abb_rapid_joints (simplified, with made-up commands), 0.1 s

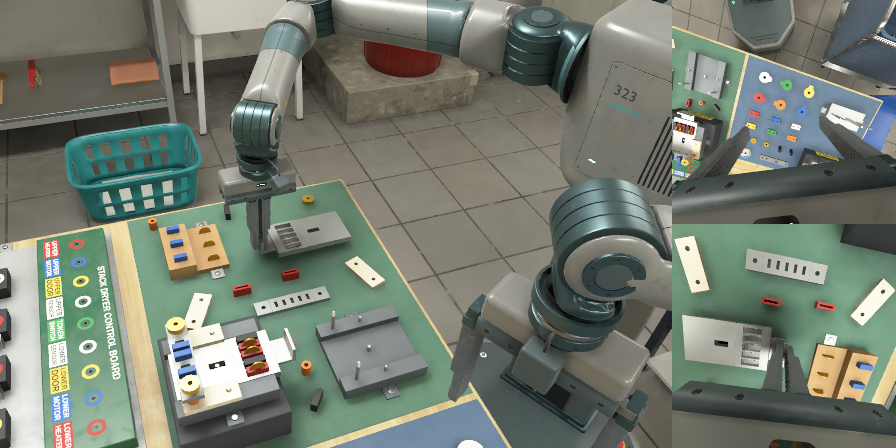R joints 80 77 -93 109 -97 78 -32, 497 -503 36, 1 0 -100, 91 -42 1, 6. L joints 104 20 -89 76 102 -99 57, 683 91 294, 0 0 -100, 0 100 0, 128. Torso joints 739. Base. Camera 1069 154 845, -58 -48 -66, -67 74 5
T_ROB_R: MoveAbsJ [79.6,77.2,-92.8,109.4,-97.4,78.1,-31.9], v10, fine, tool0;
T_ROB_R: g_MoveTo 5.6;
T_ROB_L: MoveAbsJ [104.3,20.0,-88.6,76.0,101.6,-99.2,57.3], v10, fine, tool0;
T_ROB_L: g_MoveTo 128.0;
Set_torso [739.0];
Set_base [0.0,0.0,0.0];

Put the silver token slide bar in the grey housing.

T_ROB_R: MoveAbsJ [82.2,76.1,-91.0,113.8,-95.7,83.0,-41.4], v200, fine, tool0;
T_ROB_R: g_MoveTo 0.0;
T_ROB_L: MoveAbsJ [104.2,20.0,-88.6,76.0,101.5,-99.1,57.2], v20, fine, tool0;
